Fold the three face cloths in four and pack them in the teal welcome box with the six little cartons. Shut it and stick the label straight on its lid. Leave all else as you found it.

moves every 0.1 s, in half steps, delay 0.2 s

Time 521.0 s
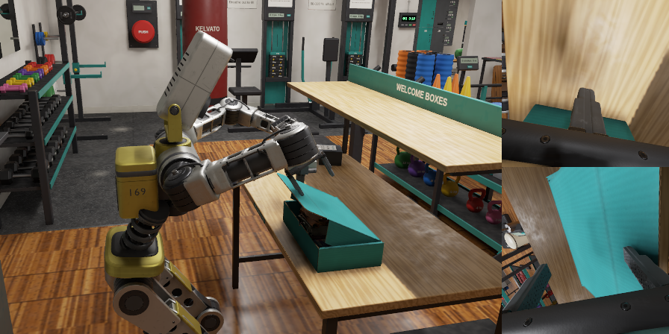C519 R554633592552585511417553483101e528578514 L550671666501600499598500522000e483597687

hold
R496500499 B502500500
R492500498 B504500500
R488500497 B506500500
R484500496 B507500500
R481502495 B509500500
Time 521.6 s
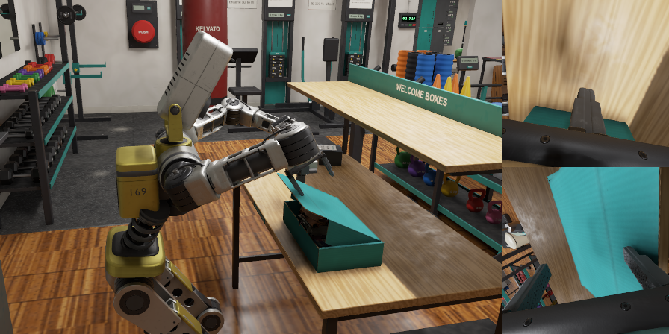C519 R554633592552585511417553482101e529578514 L551671666500600500598500521000e484597687

R479502495 B511500500
R475500494 B513500500
R473500493 B514500500
R473500493 B514500500
R471500493 B515500500
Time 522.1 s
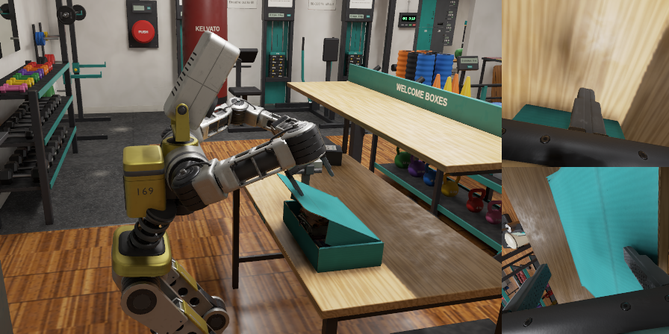C519 R554633592552585511417553482101e533577515 L556671667500600500598500521000e489597688

R469500492 B516500500
R469502492e492488498 B516500500
R469502492 B516500500
R469502492 B516500500
R469500492 B516500500
